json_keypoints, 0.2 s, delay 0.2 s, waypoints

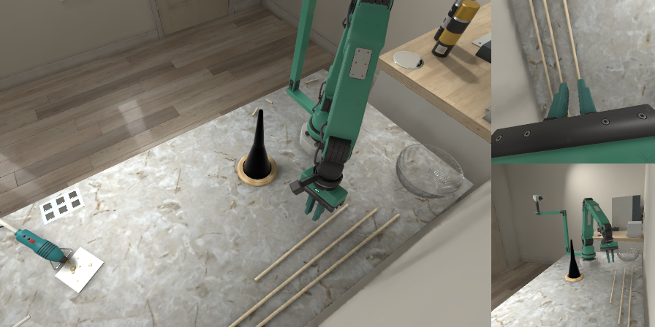R 318 261 178, 19 16 -97, 9 -99 -14, 17. Camera 645 422 871, -32 -47 -82, -83 55 0
{"arm": {"points": [295.4, 242.2, 294.3, 316.5, 279.0, 180.5, 319.7, 242.8, 175.4]}}

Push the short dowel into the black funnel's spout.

{"arm": {"points": [310.4, 264.9, 261.6, 317.8, 300.0, 144.0, 321.5, 246.2, 140.6]}}
